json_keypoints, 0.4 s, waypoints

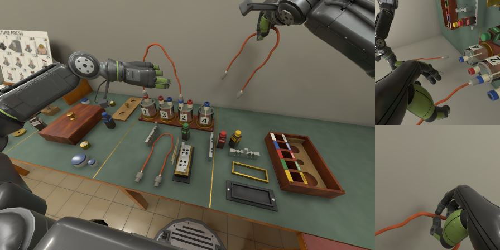R 694 -110 423, 62 -1 -78, 78 5 62, 0, tips 18 37 107, 19 54 108, 7 45 63, -10 43 56, -22 42 51. L 533 227 283, 88 -19 -44, 20 98 -2, 54, tips 15 -12 124, 24 -81 125, 7 -81 125, -10 -40 66, -21 -39 60. Base. Head 13 45. Camera 102 19 510, 69 15 -71, 22 -98 0
{"right": {"points": [619.2, -108.7, 517.2, 686.2, -111.0, 417.2, 701.8, -110.0, 429.6], "thumb": [17.7, 36.5, 106.8], "index": [19.1, 54.3, 107.8], "middle": [6.6, 45.4, 62.8], "ring": [-10.0, 42.7, 56.4], "little": [-22.0, 42.0, 51.0]}, "left": {"points": [427.2, 250.2, 335.6, 540.2, 263.7, 282.3, 525.2, 190.9, 284.0], "thumb": [15.2, -11.9, 124.2], "index": [23.9, -81.3, 125.3], "middle": [6.6, -81.2, 125.2], "ring": [-9.9, -40.3, 66.2], "little": [-21.4, -38.6, 59.8]}, "base": [0.0, 0.0, 0.000], "head": [0.219, 0.785]}

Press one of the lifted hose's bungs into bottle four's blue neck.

{"right": {"points": [544.0, -98.4, 518.0, 612.0, -101.1, 418.7, 627.5, -100.2, 431.3], "thumb": [18.6, 43.5, 102.8], "index": [19.9, 49.3, 104.9], "middle": [6.6, 45.4, 63.3], "ring": [-10.1, 42.9, 56.2], "little": [-21.6, 42.0, 51.6]}, "left": {"points": [427.1, 250.2, 335.7, 540.0, 263.7, 282.4, 525.0, 190.9, 284.1], "thumb": [15.3, -12.0, 124.2], "index": [24.0, -82.0, 125.4], "middle": [6.6, -82.0, 125.4], "little": [-21.0, -39.1, 59.5]}, "base": [0.0, 0.1, 0.000], "head": [0.216, 0.785]}
